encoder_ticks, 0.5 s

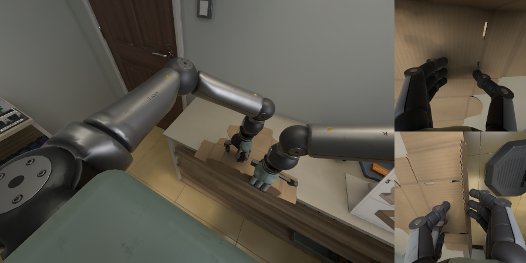R joints 107 15 -124 116 -57 -6 7, 452 -65 861, 14 1 -99, -99 1 -14, 34, tips 0 -29 144, 23 26 147, 0 23 146, -23 21 146. L joints 92 10 -113 82 -73 2 73, 541 65 824, 1 10 -99, -1 99 10, 49, tips 0 34 145, 23 -32 147, 0 -33 147, -23 -34 147. Torso joints 724. Base. Head 30 50. Camera 120 38 1447, 55 32 -77, 50 -87 0
3268,2224,632,3373,1401,1982,2127,34,0,-29,144,23,26,147,0,23,146,-23,21,146,3090,2162,764,2980,1212,2075,2878,49,0,34,145,23,-32,147,0,-33,147,-23,-34,147,724,0,0,2048,2390,2617

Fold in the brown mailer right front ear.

3261,2376,602,3483,1388,1905,2067,39,0,-29,145,23,28,146,0,27,146,-23,28,147,3085,2151,756,2972,1209,2070,2880,55,0,34,145,23,-39,148,0,-38,148,-23,-33,147,723,0,0,2048,2390,2617
